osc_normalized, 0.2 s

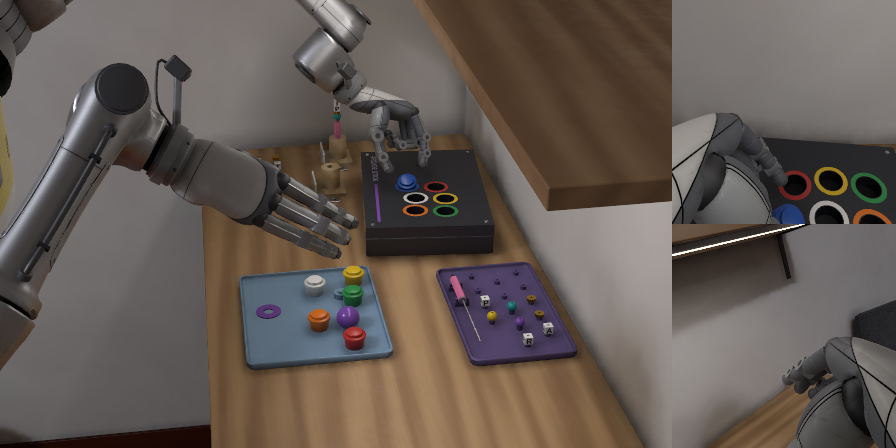R 534 -350 1124, 60 45 -66, 61 -79 2, 104, tips 9 -10 133, 25 112 135, 7 113 135, -11 113 131. L 740 308 865, 16 -50 -85, -94 -35 3, 30, tips 13 -18 134, 16 -83 135, 6 -47 80, -11 -43 71. Base. Camera 487 -1433 1680, 7 88 -47, 100 -9 -2

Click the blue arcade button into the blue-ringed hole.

[-0.001, 0.002, 0.001, 0.000, 0.000, 0.000, -1.00, 0.000, 0.000, 0.000, 0.000, 0.000, 0.000, 0.000, 0.000, 0.000, 0.000, 0.000, 0.000, 0.000, 0.002, -0.001, 0.000, 0.000, 0.000, 0.42, 0.000, 0.000, 0.000, 0.000, 0.000, 0.000, 0.000, 0.000, 0.000, 0.000, 0.000, 0.000, 0.000, 0.000, 0.000]
